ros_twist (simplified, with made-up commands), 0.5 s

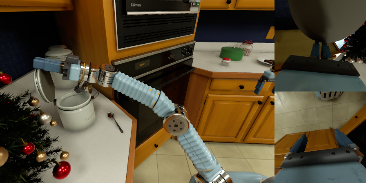R 424 -202 926, 0 0 -100, 0 100 0, 94. L 165 858 1182, -30 89 33, -95 -32 0, 12. Camera -270 540 1335, 86 0 -51, 0 -100 0

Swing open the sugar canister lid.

right_twist: {linear: {x: 0.000, y: 0.000, z: 0.000}, angular: {x: 0.00, y: 0.00, z: 0.00}}
right_gripper: {position: 0.094}
left_twist: {linear: {x: -0.001, y: 0.003, z: 0.000}, angular: {x: 0.01, y: -0.01, z: 0.01}}
left_gripper: {position: 0.026}
